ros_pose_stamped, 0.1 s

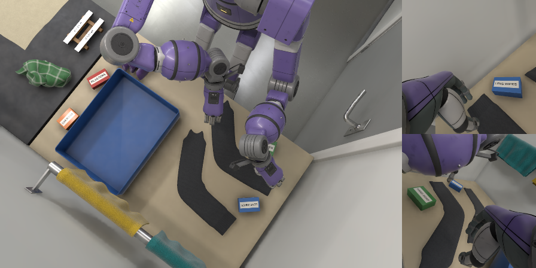R 325 123 108, 0 0 -100, 92 40 0, 40, tips 15 19 124, 21 74 125, 4 74 126, -12 75 122. L 450 378 93, 0 0 -100, -28 -96 0, 40, tips 15 -20 124, 21 -74 125, 4 -75 126, -12 -75 122. Base. Camera 581 199 1302, -13 -7 -99, -47 88 0
right_pose: {position: {x: 0.3249, y: 0.1233, z: 0.1081}, orientation: {x: 0.548, y: 0.837, z: 0.000, w: 0.002}}
right_gripper: {position: 0.0403}
right_thumb: {thumb_x: 0.0146, thumb_y: 0.0190, thumb_z: 0.1242}
right_index: {index_x: 0.0209, index_y: 0.0742, index_z: 0.1254}
right_middle: {middle_x: 0.0041, middle_y: 0.0744, middle_z: 0.1258}
right_ring: {ring_x: -0.0124, ring_y: 0.0749, ring_z: 0.1217}
left_pose: {position: {x: 0.4504, y: 0.3775, z: 0.0933}, orientation: {x: 0.990, y: -0.142, z: 0.002, w: 0.002}}
left_gripper: {position: 0.0396}
left_thumb: {thumb_x: 0.0150, thumb_y: -0.0198, thumb_z: 0.1242}
left_index: {index_x: 0.0210, index_y: -0.0740, index_z: 0.1251}
left_middle: {middle_x: 0.0041, middle_y: -0.0748, middle_z: 0.1258}
left_ring: {ring_x: -0.0124, ring_y: -0.0749, ring_z: 0.1217}
base: {forward: 0.0000, left: 0.0000, turn_left: 0.000}

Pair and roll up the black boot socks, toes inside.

right_pose: {position: {x: 0.3118, y: 0.1328, z: 0.0810}, orientation: {x: 0.520, y: 0.854, z: 0.000, w: 0.002}}
right_gripper: {position: 0.0407}
right_thumb: {thumb_x: 0.0147, thumb_y: 0.0188, thumb_z: 0.1242}
right_index: {index_x: 0.0209, index_y: 0.0748, index_z: 0.1255}
right_middle: {middle_x: 0.0041, middle_y: 0.0745, middle_z: 0.1259}
right_ring: {ring_x: -0.0124, ring_y: 0.0747, ring_z: 0.1217}
left_pose: {position: {x: 0.4577, y: 0.3897, z: 0.0692}, orientation: {x: 0.997, y: -0.082, z: 0.000, w: 0.000}}
left_gripper: {position: 0.0398}
left_thumb: {thumb_x: 0.0152, thumb_y: -0.0192, thumb_z: 0.1242}
left_index: {index_x: 0.0209, index_y: -0.0741, index_z: 0.1251}
left_ring: {ring_x: -0.0124, ring_y: -0.0746, ring_z: 0.1217}
base: {forward: 0.0000, left: 0.0001, turn_left: 0.000}
